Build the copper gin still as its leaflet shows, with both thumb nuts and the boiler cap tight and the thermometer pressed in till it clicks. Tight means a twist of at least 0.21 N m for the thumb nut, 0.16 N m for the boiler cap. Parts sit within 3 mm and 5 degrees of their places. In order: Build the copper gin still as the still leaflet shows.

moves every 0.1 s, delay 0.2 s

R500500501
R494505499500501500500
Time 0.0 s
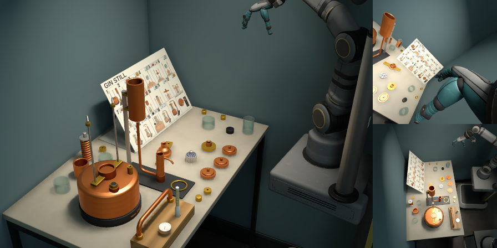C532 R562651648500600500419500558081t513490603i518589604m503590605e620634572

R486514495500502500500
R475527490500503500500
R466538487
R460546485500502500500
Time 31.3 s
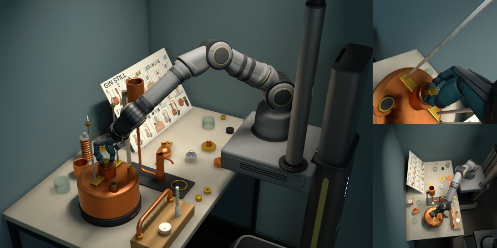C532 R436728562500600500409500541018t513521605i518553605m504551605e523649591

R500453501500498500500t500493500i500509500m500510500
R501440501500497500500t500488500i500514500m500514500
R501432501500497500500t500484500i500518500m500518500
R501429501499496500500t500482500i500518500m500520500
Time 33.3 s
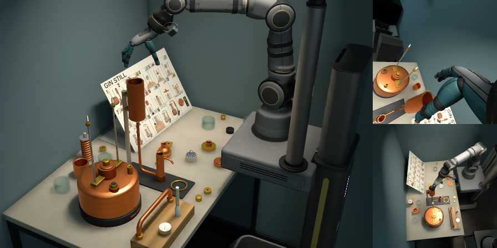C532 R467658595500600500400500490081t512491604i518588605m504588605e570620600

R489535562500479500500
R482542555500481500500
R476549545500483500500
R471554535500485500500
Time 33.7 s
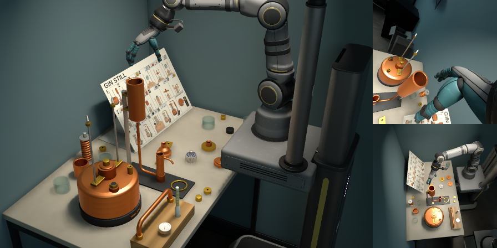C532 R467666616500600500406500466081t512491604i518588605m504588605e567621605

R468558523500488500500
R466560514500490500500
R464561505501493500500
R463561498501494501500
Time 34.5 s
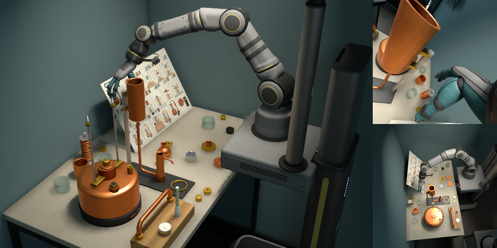C532 R447702627501600500416500445081t512491604i518588605m504588605e541636626

R468563488
R471564488500499501500
R474565490500499501500
R477567491
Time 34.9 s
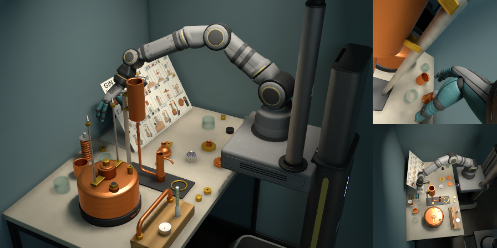C532 R434725623501600499418500443081t512491604i518588605m504588605e528650629

R481567493501499501500
R486564494
R491552496
R495538497
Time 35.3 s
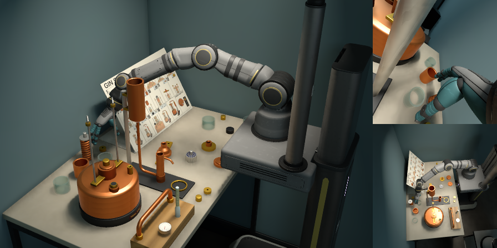C532 R427747621501600500419500442081t512491604i518588605m504588605e518668628

R498523499
R499513500500500500500
hold
hold
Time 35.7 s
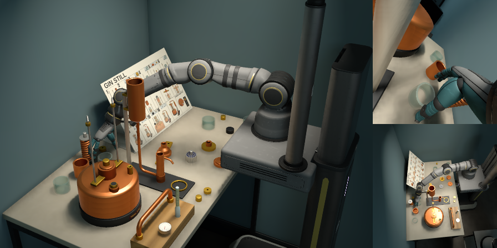C532 R425759620500600500419500442081t512491604i518588605m504588605e515680626

hold
hold
R501511500t500505501i499495501m500497500
R501521500t500511501i499489501m500491500
R501521500t500514500i500486500m500488500
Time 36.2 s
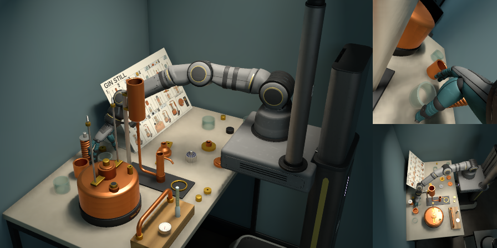C532 R425761620500600500419500442081t512491604i518587605m504588605e515682626

Rt500511500i500489500m500488500
Rt500510500i500490500m500488500
Ri500495500m500488500
Rt500502500i500501500m500495500
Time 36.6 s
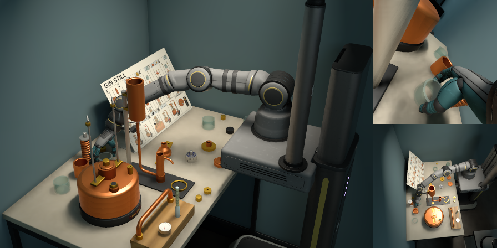C532 R425767620501600500419500442056t513505604i518573605m504575605e514687625

Rt500503500i500500499m500501500
Rt500508500i500497500m500501500
Rt500513499i500493500m500498499
Rm500496499
Ri500492500m500495499
R500492500
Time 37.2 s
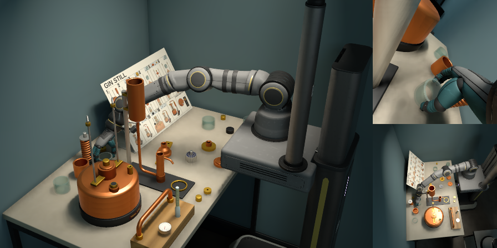C532 R425767620500600500419500442050t513508605i518571605m503571605e515687625

R500480500t501511499
R503468501
R507462503
R516461506500501500500
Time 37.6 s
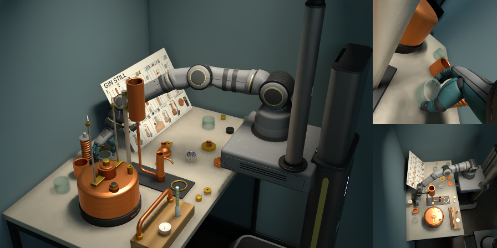C532 R425764620500600500419500442050t513508605i518571606m503571605e515685625

R528462508500502500500
R540463512500503500500
R551464515500504500500
R558465516499504499500
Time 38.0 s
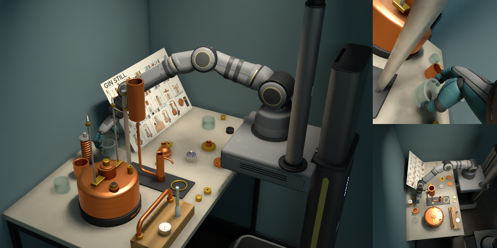C532 R430751621500600500418500443050t513508605i518571606m503571605e518670629

R562466516499504499500
R564467514499503499500
R565468510500502499500
R565470502
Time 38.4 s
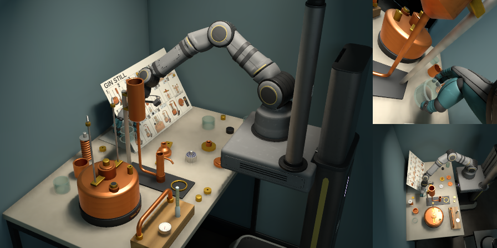C532 R449740626499600500415499447050t513508605i518571606m503571605e532651636

R563472492500499499500
R558477480500496499500
R552482468499494499500
R544486456499492499500e529476471
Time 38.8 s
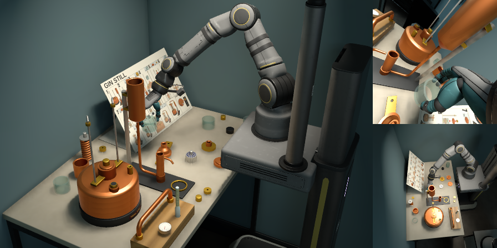C532 R470730626499600500415500448050t513508605i518571606m503571605e550636636

R536488446499491499500
R525487440500492499500
R514484439
R500480441499499499500
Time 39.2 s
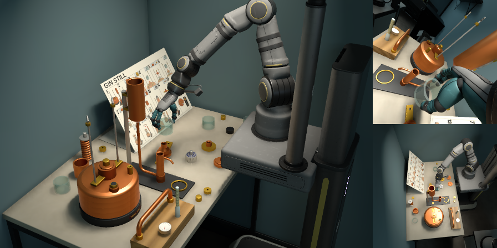C532 R484725611500600500419500441050t513508605i518571606m503571605e561627627

R487476444499503500500
R480476450499506500500
R479480458499507500500
R483486470499506501500
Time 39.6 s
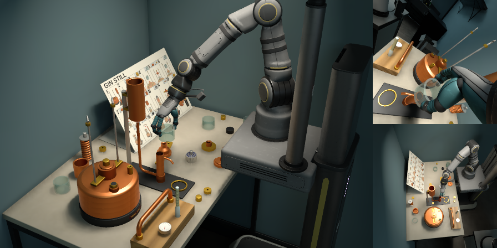C532 R484718592500600500420501441050t513508605i518571606m503571605e564622614

hold
hold
hold
hold
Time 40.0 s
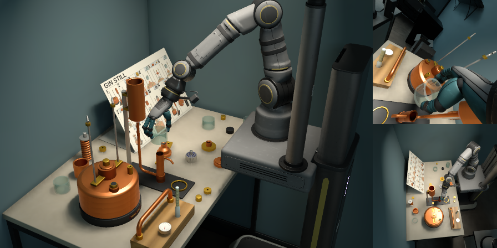C532 R478714582500600500416500446050t513508605i518571606m503571605e562622609

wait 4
R499500501
hold
hold
hold
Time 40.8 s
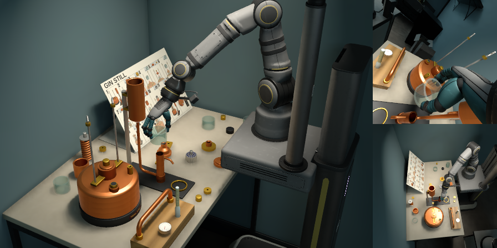C532 R478714582500600500416499446050t513508605i518571606m503571605e562622610

hold
B494506500
Ri498493499m501496500 B484515500
B473525500
R502499497 B465533500
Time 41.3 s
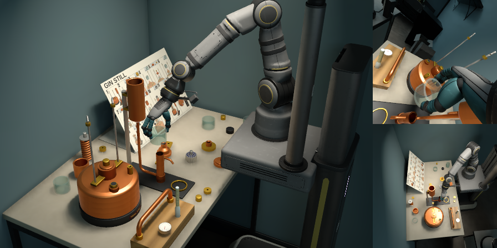C532 R478714582500600499416499446050t513508605i518571606m503571605e562622609

B459538500
B457540500
B458539500
B463535500
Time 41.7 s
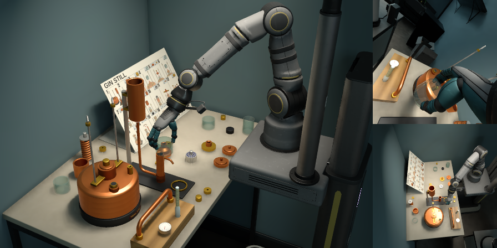C532 R484714563500600500416499446050t513508605i517571605m504571605e568622591

R500500502500500499500 B470528499
R499500503 B480519499
hold
hold
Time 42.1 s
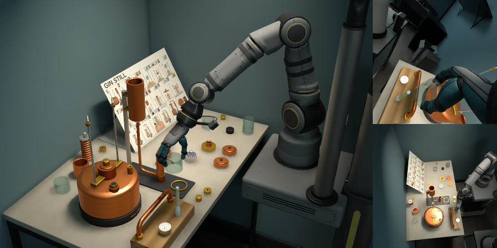C532 R492714542500600500416500446050t513508605i517571605m504571605e575622570

hold
hold
hold
Rt499511499i500493500
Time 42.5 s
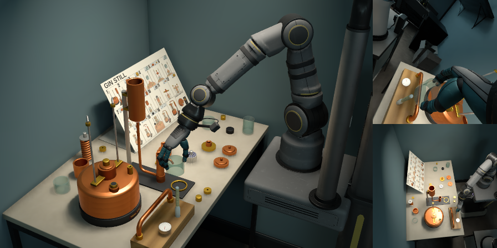C532 R492714541500600500416500446050t513508605i517571605m504571605e576622568

hold
hold
R491497507500504500500
R481494513500509500500
